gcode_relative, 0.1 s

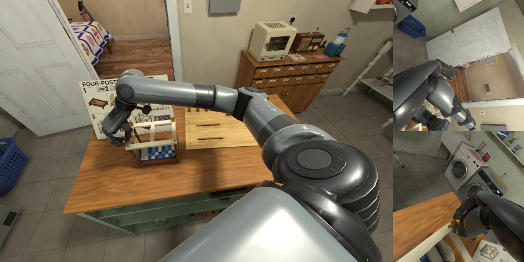R 540 3 213, 1 -1 -100, -3 100 -1, 3, tips 17 37 123, 25 62 124, 6 52 124, -14 43 56. L 431 153 630, 67 -73 13, -71 -59 38, 96, tips 17 13 122, 29 -106 123, 6 -107 125, -18 -107 121. Base. Head -33 50. Camera 115 -42 659, 54 -35 -76, -54 -84 0

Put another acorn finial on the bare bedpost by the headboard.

T1 G91 G1 X-0.1 Y-0.4 Z-2.3 A0.0 B0.0 C0.0 S0.0
